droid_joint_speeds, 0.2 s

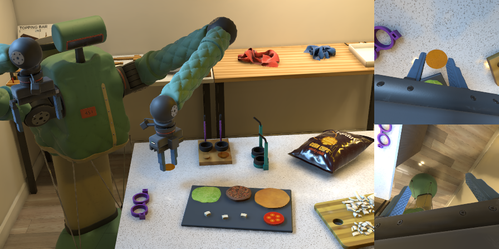R joints 154 58 -126 104 -56 103 -141, 634 -407 325, 0 0 -100, 0 -100 0, 110. L joints 123 20 -115 98 -61 75 -105, 744 -43 77, -1 1 -100, -13 99 1, 42. Torso joints 497. Base. Camera 1962 -822 936, -73 52 -44, 60 80 -6

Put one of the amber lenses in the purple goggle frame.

[0.00, 0.00, 0.00, 0.00, 0.00, 0.00, 0.00, 0.00, -0.10, -0.41, 0.05, -0.46, 0.09, 0.04, 0.13, 0.65, -0.002, 0.000, 0.000, 0.00]
